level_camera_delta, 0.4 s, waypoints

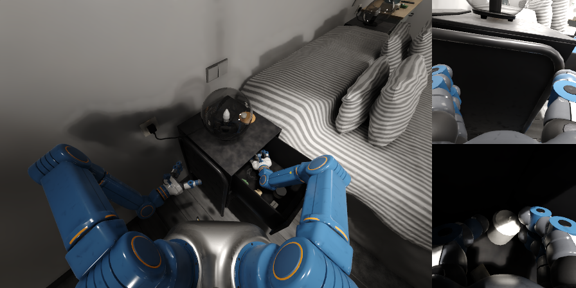R 262 834 531, -1 35 94, 95 -29 12, 36, tips 0 -30 116, 15 26 117, -16 30 118. L -131 681 333, 72 7 69, 69 -19 -70, 115, tips 0 72 116, 15 -71 117, -15 -71 117. Camera 873, 0 80 60, 100 0 0

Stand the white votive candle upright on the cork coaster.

R500501503500500500505t500498500i500505500m500502500 L500500500
